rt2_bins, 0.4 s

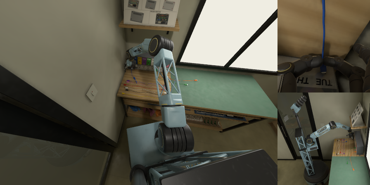R 958 86 815, 25 2 -97, 15 99 6, 0, tips 0 -13 158, 30 81 178, 0 7 161, -30 76 178. Base. Camera 11 189 1625, 56 -12 -82, -21 -98 0

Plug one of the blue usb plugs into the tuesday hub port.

0 130 128 130 129 128 114 255 128 128 128 128 128 128 128 128 128 128 133 128 128 128 128
